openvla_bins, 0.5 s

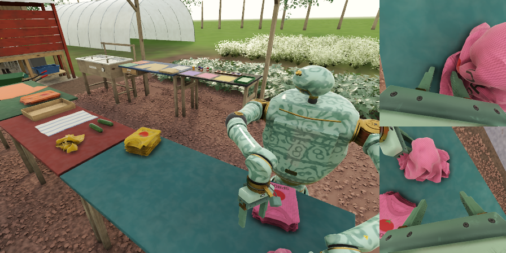R 209 306 662, -3 95 32, -88 13 -47, 80. L 367 529 622, -30 90 33, -55 -44 71, 40. Base. Camera 786, -2 -88 -48

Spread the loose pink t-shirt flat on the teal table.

128 128 128 128 128 128 186 128 130 130 128 127 129 80 128 128 128
